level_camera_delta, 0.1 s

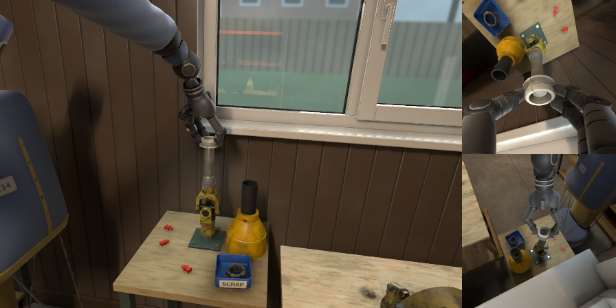R -61 241 906, 23 88 42, -77 -10 64, 47, tips 0 -35 176, 15 35 178, -15 34 178. Base. Camera 1340, 1 31 95, 100 -4 0

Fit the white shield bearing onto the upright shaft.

R500532499500500500485t500516496i500487497m500486496 B500500500
